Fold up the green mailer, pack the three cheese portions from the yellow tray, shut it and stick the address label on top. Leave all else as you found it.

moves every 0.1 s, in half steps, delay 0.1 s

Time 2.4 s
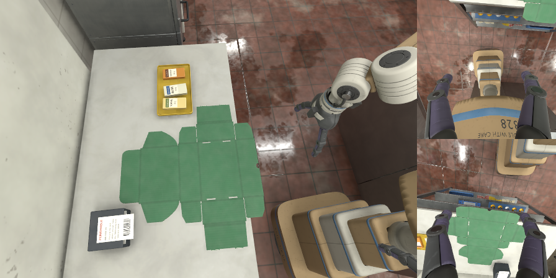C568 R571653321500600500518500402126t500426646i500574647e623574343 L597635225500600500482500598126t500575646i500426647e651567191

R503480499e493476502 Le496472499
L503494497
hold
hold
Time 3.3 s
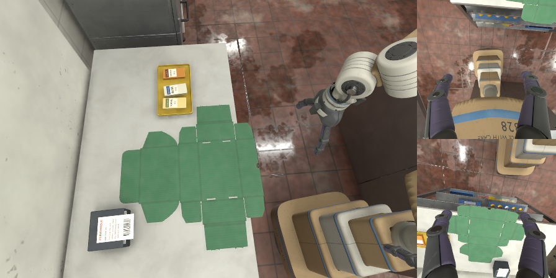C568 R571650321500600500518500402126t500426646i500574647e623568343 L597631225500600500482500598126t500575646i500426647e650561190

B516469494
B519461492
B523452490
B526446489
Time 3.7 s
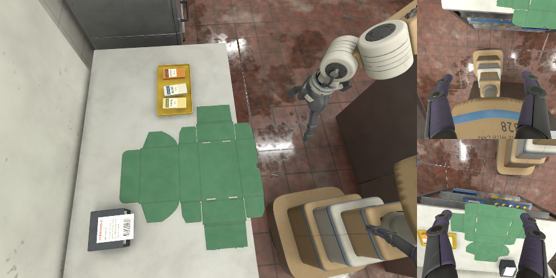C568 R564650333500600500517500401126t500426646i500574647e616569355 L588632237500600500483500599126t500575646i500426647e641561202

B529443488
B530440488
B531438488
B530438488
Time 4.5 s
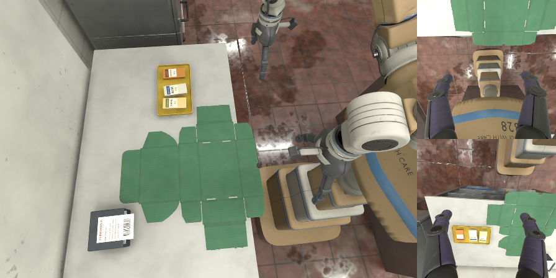C568 R539650387500600500510500400126t500426646i500574647e592568404 L556631289500600499490501600126t500575646i500426647e607561249

B517466493
B512476495
B507486497
hold
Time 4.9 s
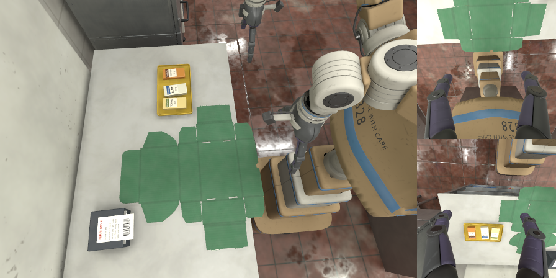C568 R532650403500600500508500400126t500426646i500574647e586568419 L547632305500600499492501600126t500575646i500426647e597560263

hold
hold
hold
hold
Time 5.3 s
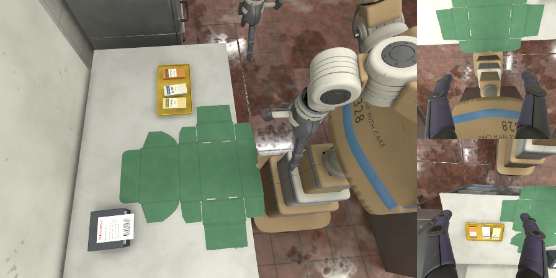C568 R532650403500600500508500400126t500426646i500574647e585568420 L547631305500600500492500600126t500575646i500426647e596560265

hold
hold
R504496495
hold
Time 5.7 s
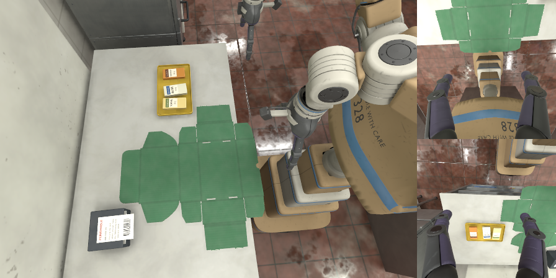C568 R531650404500600500507500400126t500426646i500574647e585568420 L546632306500600500492500600126t500575646i500426647e596561265

hold
hold
R502496501
R501494509499502504500
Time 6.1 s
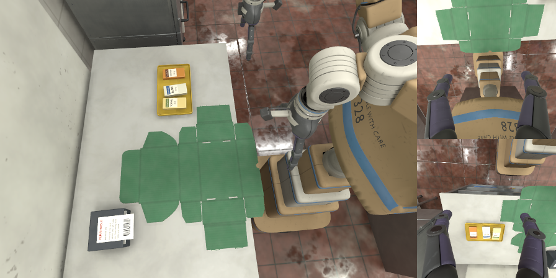C568 R531650404500600500508500400126t500426646i500574647e585568420 L546631306500600500492500600126t500575646i500426647e596561265

R500490523497506507500
R500486540496510509500
R498484555493514512500
R500484568492518516500
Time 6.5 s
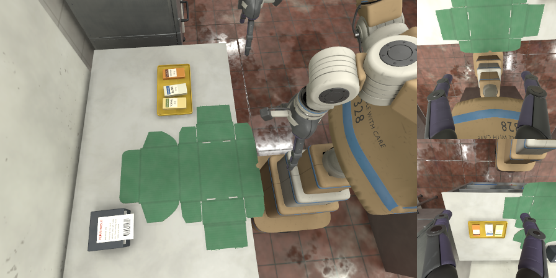C568 R531649409496600498504498400126t500426646i500574647e588569424 L546631306500600500492500600126t500575646i500426647e596561265

R504490579491520518500
R509496585488520519500e555530559
R510508587485522522500e559542563
R512522588483522523500
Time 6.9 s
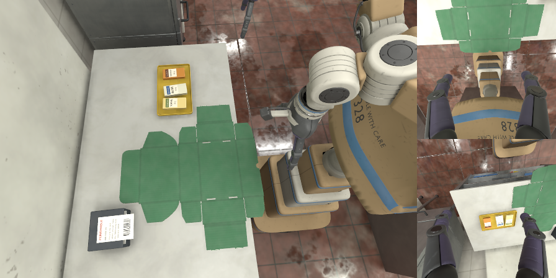C568 R530647425483598491491489401126t500426646i500574647e599574436 L546631306500600500492500600126t500575646i500426647e596561265

R511538579481520523500
R504554563479518522500
R493570540477516521500
R480584514475512521500
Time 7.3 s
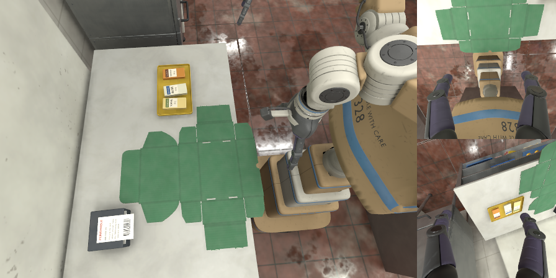C568 R531655442465592480480472406126t500426646i500574647e611590451 L546631306500600500492500600126t500575646i500426647e596561265

R467594481475510516500
R457602445470506510500e473618515
R449608410465504502500e449624500
R442606377466500494500e424612482
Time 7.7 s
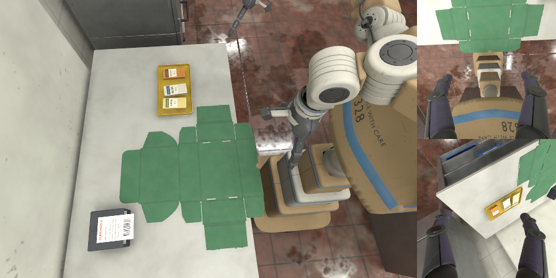C568 R524675439453581465477451416126t500426646i500574647e611616458 L546631306500600500492500600126t500575646i500426647e596561265

R442598349469496486500e405598464
R442580331476488484500e389576447
R452560328487484484500e387548436
R458542330496480488500e387524427
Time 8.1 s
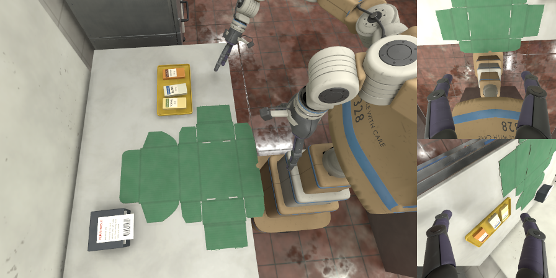C568 R511696409462575446475435428126t500426646i500574647e592637451 L546631306500600500492500600126t500575646i500426647e596561265

R462526340505478491500e386502418
R466510359515478495500e397484412
R468506375520476499500e405470406
R467498400524480505500e420456412
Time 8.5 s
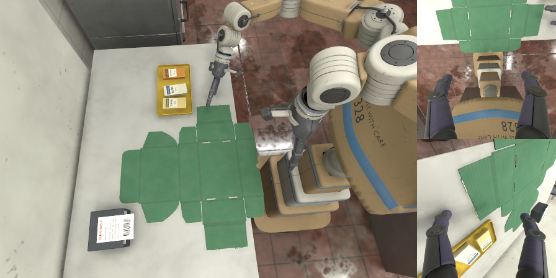C568 R503702379475578442481438424126t500425646i500574647e569638434 L546631305500600500492500600126t500575646i500426647e596560265

R466486425529482509500e439444417
R466474444532486512500e448442416
R465468463531490514500e461444423
R464464476528492517500e471446436
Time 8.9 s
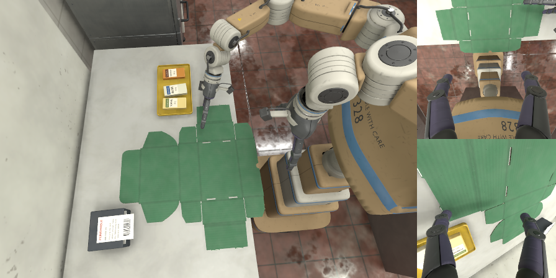C568 R494701359480588457496456410126t500425646i500574647e555627416 L546631305500600500492500600126t500575646i500426647e596561265

R465464485526494516500e482452440
R469462491522496515500e486456452
R476470495518498513500e491470460
R484474496514498509500e494482470
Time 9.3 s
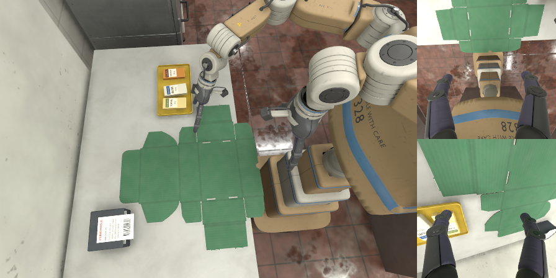C568 R486694356471592473505473404126t500425646i500574647e551616404 L546632306500600500492500600126t500575646i500426647e596561265

R494484498e496492481
Re498496489
hold
R503498497
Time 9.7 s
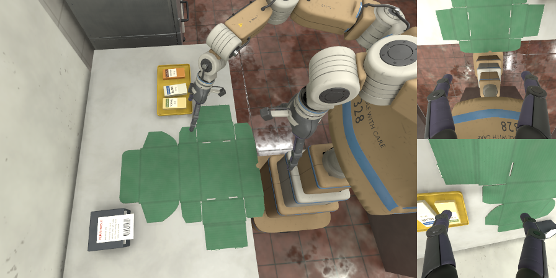C568 R484691356468592478507479403126t500425646i500574647e551613401 L546631306500600500492500600126t500575646i500426647e596560265

hold
R503498497t500507500i500493500 L499506491503494499500t500493500i500507500
R505504498t500512500i500488500 L480532473512472492500t500488500i500512500
R503508497502500501500t500511500i500489500 L459558455518448486500t500489500i500511500
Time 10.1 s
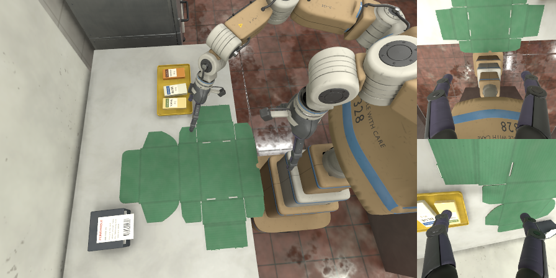C568 R484691355468592478507479403126t500427646i500572647e550613401 L546632305500600500491500600126t500573646i500428647e596561264

R501510496t500509500i500490500 L448574444522438483500t500491500i500511500
R503510499t500507500i500489500 L447576442523436483500t500493500i500511500
R504510500t500506500i500489500 L451576443523436483500t500495500i500511500
R504508500499500502500t500505500i500490500 L455574444522436483500t500495500i500511500
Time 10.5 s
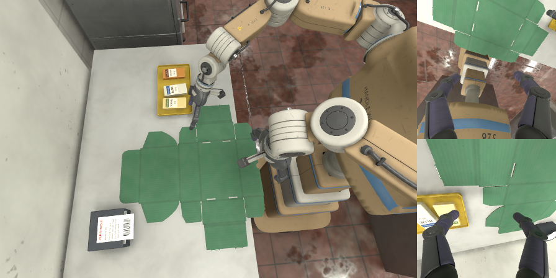C568 R484694355468592478507480402100t500441646i500557647e550614400 L536647295509598518451489586100t500559646i500443647e580570247

R506508500t500506500i500489500 L455574444523436483500t500494500i500511500
R504510500t500507500i500489500 L455572444523438483500t500493500i500511500
R504510500t500508500i500489500 L454574442523436483500t500492500i500511500
R503510499t500508500i500496500 L455572444522436483500t500492500i500505500
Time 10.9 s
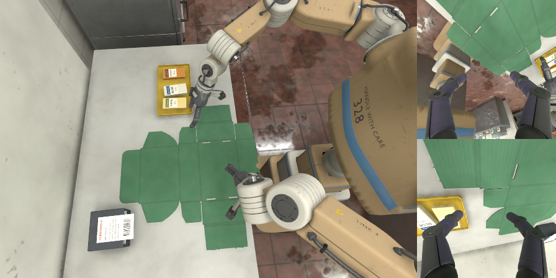C568 R484697355467592478507479402079t500448646i500544647e550616401 L525663284509592538416486552080t500552646i500456647e571586228

R504510500t500508500i500495500 L455574444523436483500t500492500i500505500
R504510501t500508500 L456572447523436485500t500492500
R504510501t500507500 L454574446523436485500t500492500
R504508501t500502499i500491498 L456572447522438483500t500498500i500508499
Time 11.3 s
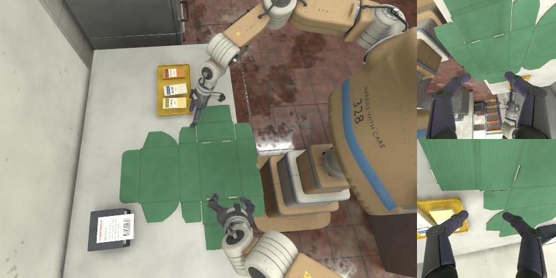C568 R484699355467592478507479402063t500458646i500538647e550618401 L515679273498583555400494505063t500542646i500463647e569604212

R504510500t500511498i500478495 L454576446523436483500t500489498i500521495
R504510501t500502500i500501500 L453574448523434483500t500498500i500499500
R504510501 L455572449523436483500
R504510501 L459566455521440484500
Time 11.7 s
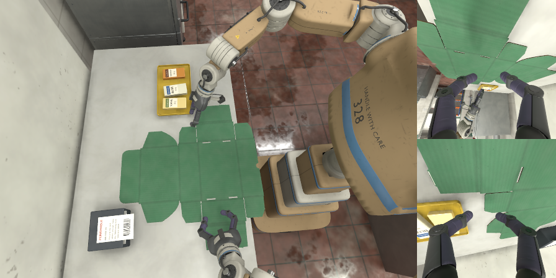C568 R484702355467592478507479402040t500467645i500524645e550619401 L504695262481575563409510461041t500533646i500476645e572621204

L478536474511464493500t500502500
hold
L503496503
hold
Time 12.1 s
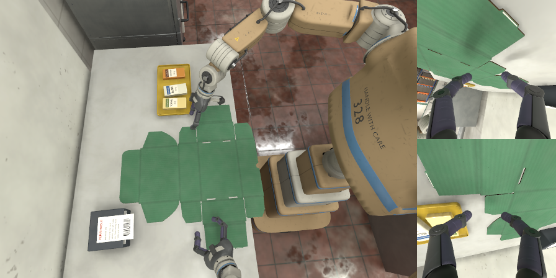C568 R484704355467592478507479402055t500464646i500536647e550621400 L498704255468571563424521438056t500536646i500464647e574631202

L503496503500500500500
hold
hold
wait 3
R507496503 L505494504
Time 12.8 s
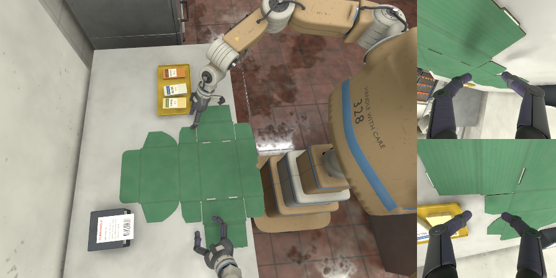C568 R484704355467592478507479402055t500464646i500536647e550620400 L498704255468571563424521438056t500537646i500464647e574631202

R507494503 L505492504
L505494504
hold
hold
R504500501501500503500 L502498501
